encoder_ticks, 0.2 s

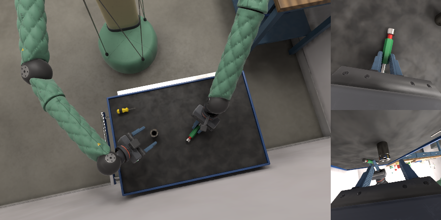R joints 74 13 -63 52 -63 88 -80, 955 75 1042, -37 73 -57, -89 -45 0, 72. L joints -64 143 35 84 134 -30 -34, 959 301 976, 33 -34 -88, -77 -63 -5, 21. Torso joints 704. Camera 1036 138 2016, -18 3 -98, 20 98 0
2888,2193,1332,2645,1335,3054,1137,72,1324,3681,2449,3008,3578,1703,1658,21,704

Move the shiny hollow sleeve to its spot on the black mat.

2888,2193,1332,2644,1335,3054,1137,72,1321,3680,2450,3006,3578,1703,1656,46,704
